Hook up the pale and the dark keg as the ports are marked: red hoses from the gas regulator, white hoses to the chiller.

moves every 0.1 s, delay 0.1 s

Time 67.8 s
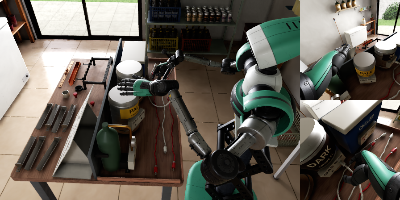C543 R510739559454572449459534585027t515518624i515577626m506544574r490540566l478539560e627715557 L489674449493589546593522471029t555396574i526358599m504347602r483355598l460377585e553667349

B491527484
B489535479
B487541474
B486545472
B485547471
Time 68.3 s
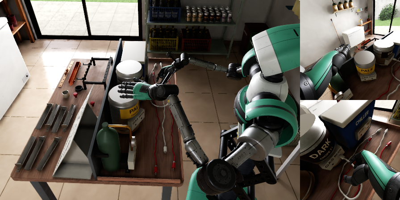C543 R518739550450572452464534587027t515518624i515577626m506544574r490540566l478539560e634715542 L489674442496589546591522465029t555396574i526358599m504347602r483355598l460377585e548667338

B485547471
B486545471
B487541474
B489535478
B491528482
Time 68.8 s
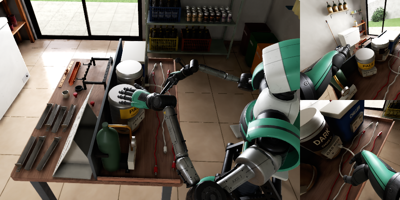C543 R530739535446572457474534590027t515518624i515577626m506544574r490540566l478539560e644715515 L490674431501589547587522456029t555396574i526358599m504347602r483355598l460377585e537667322

B494520487
B496511493
hold
hold
hold
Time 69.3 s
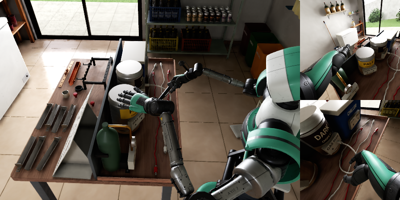C543 R533739529444572460477534591027t515518624i515577626m506544574r490540566l478539560e647715505 L489674427503588547585522452029t555396574i526358599m504347602r483355598l460377585e532667316

hold
hold
hold
hold
hold
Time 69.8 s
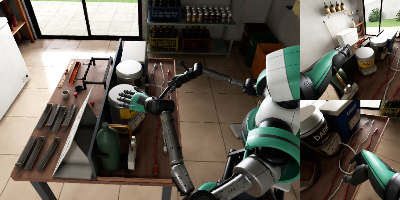C543 R533739530444572459477534591027t515518624i515577626m506544574r490540566l478539560e647715505 L489674427503589546585522452029t555396574i527358599m504347602r483355598l460377585e532667316

hold
R500501495500498501500t500504500i500495500
R499502489501495501500t500508499i501491499m500500499r500500499l501500499
R497503480501491502500t500502500i500497500m499500500r499500500l501500500 Li500498498
R496504473501488503500t500504499i500494499m499500500 Li500498497
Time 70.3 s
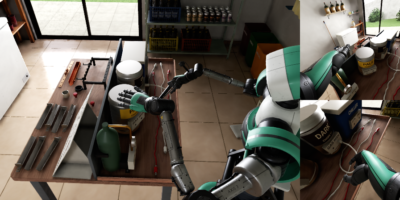C543 R533740528445572458474533591022t515521624i515573625m506544574r490540566l479539560e648715505 L489674427503589546585522452029t555396574i527358599m504347602r483355598l460377585e532667316

R496506466502485505500t501512498i502487497m500500498r500501498l500500498
R496507462502483505500t500501500i500498500m501500500r501500500l500499500 Li500499498
R495507460502482505500t500497501i500504501m500500501 Li500501500
R495507459502482505500r500500501l500500501 Li500501501
R495507458502482506500
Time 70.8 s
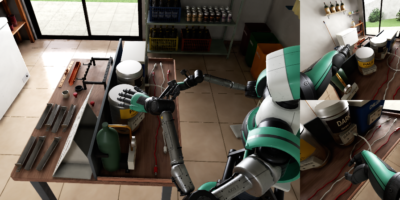C543 R531743510453570446448528581014t515526624i516567625m506543574r491540566l479539559e650717502 L490674427503589546585522452030t555396574i527356596m504347602r483355598l460377585e532667316

R494507459502482506500i499502500
R494507460502482505500
R494507460503482505500
R494507459503482505500
R495507459502482505500
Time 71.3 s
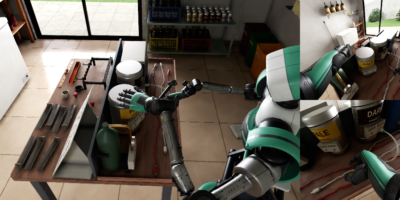C543 R527747488466568435422518560020t515522624i515571625m506543574r490540566l479539559e648720500 L490674427503589546585522452029t555396574i527357597m504347602r483355598l460377585e532667316

R495507459502482505500
R494507459502482506500
R494507459502482506500
R494507459502483505500
R494507458502483505500
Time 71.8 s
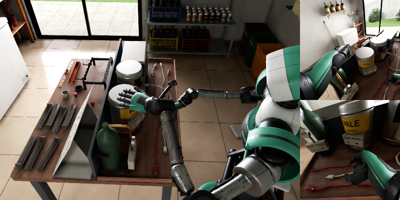C543 R524751466482569430405508532020t515522624i515571625m506543574r490540566l479539559e641722496 L490674427503589546585522452029t555396574i527357597m504347602r483355598l460377585e532667316

R494508460502483505500
R495516467502486504500
R497523476502490503500
R498522487501495502500
R500516496
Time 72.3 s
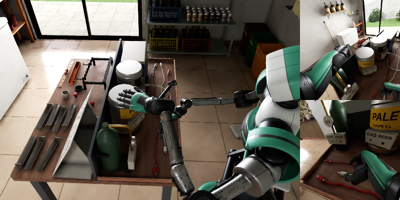C543 R522758448497571429400500505020t515522624i515572625m506543574r490540566l479539559e631725491 L489674427503589546585522452029t555396574i527357597m504347602r483355598l460377585e532667316

R500509501500500500500
R500504501
hold
hold
hold
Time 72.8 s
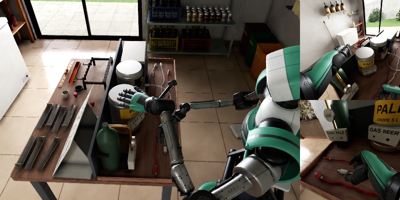C543 R522763447497571429400500503020t515522624i515572625m506543574r490540566l479539559e631725489 L489674427503589546585522452029t555396574i527357597m504347602r483355598l460377585e532667316

R501504497500499500500t500502500i500498500
R502508493500498500500t500509499i501492499m500500499r500500499
R502513490500498500500t500502500i500498500m501500500r499500500
R501515490500498500500t500505499i500495499r499500500
R501514492t501514496i502486496m500500498r500500498l500500498
R500510495t500502500i500497500m499500500r501500500l501500500
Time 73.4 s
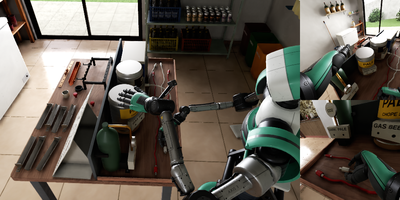C543 R522768443500571429400500501014t515527624i515567625m507543574r490540566l478539559e630727487 L489674427503589546585522452029t555396574i527357597m504347602r483355598l460377585e532667316

R500506498t501508498i501492498m500500498r500500498l501500499
Rt500504499i500496499m500500497r500500497l501501497
Rt500504499i500496499l501500497
Rt499501500i500499500m500500497r500500497
Rt499500501i500500501m500500497r500501497l500500498
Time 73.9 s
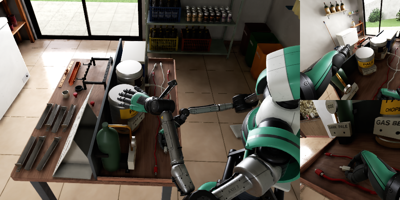C543 R522770442499571429400499500005t516532623i516561624m506544571r490540562l479540556e629727486 L490674427503589546585522452029t555396574i527357597m504347602r483355598l460377585e532667316

Rt499504499i500496499r500501498
Rt501517495i502485495
Rt502529488i504473487m500501498r500501499l500501499
Rt503532486i506471486m500500497r500501498l500501498
R500500500m500500497
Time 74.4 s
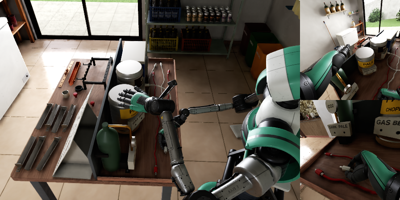C543 R522770442500571429400500500004t516533623i517560624m506544567r490541560l479540554e629727486 L490674427503589546585522452029t555396574i527357597m504347602r483355598l460377585e532667316

Ri504471486m500500497r500501498l500501498
Rm500501498r499501498
Rt501523491i504478491m500501498l500501498
Rt500516495i502485495m500501498r500501498
Rt500514496i502486496
R500499500t500515495r500501499
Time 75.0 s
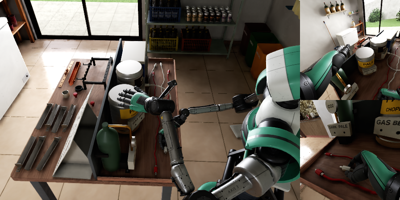C543 R522770442500571429400500500005t516533623i516560624m507545563r490543556l478542551e629727486 L490674427503589546585522452029t555396574i527357597m504347602r483355598l460377585e532667316

R501496500t501519493i503481493
R501491500t501522493i504479492m500500501
R500484500t501515496i503485495
R500480500
R500483500t501516495i502484495
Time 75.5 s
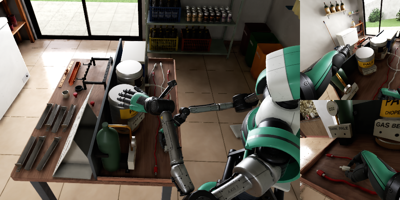C543 R522767442500571429400500500005t516533624i517561625m507545562r490543555l478542550e630727487 L489674427503589546585522452029t555396574i527357597m504347602r483355598l460377585e532667316

R500489499
R500494499
hold
hold
R500494501500502500500 L499503505499502501500
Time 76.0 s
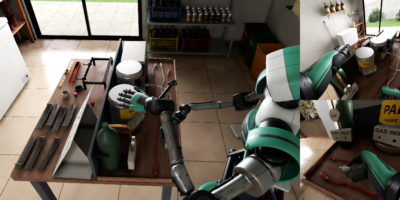C543 R522762442500571429400500500005t515533624i517561626m507545563r490543555l478542550e630726488 L489674427503589546585522452029t555396574i527357597m504347602r483355598l460377585e532667316

R500487502499505499500t501515496i501485495 L497508511497504502500
R499478504498509499500t502514496i501486495 L494515519494507503500
R499472505497512498500t502513496i501487495 L491521526492510504500
R500467507497515497500t501512496i501488496 L489525533490513506500
R500465507496517497500t501513496i501487496 L488529537489515506500
